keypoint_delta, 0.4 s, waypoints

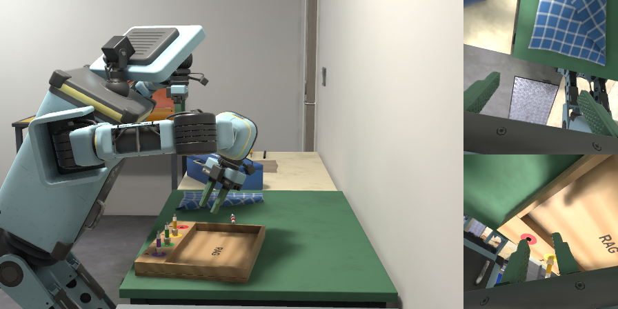R -62 460 1707, -42 90 -8, 74 29 -61, 33. L -178 287 2200, 0 100 0, -3 0 -100, 110. Base. Camera 557, 0 18 98, 100 0 0

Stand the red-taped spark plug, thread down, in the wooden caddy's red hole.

R508501522540514553556513578 L500500500
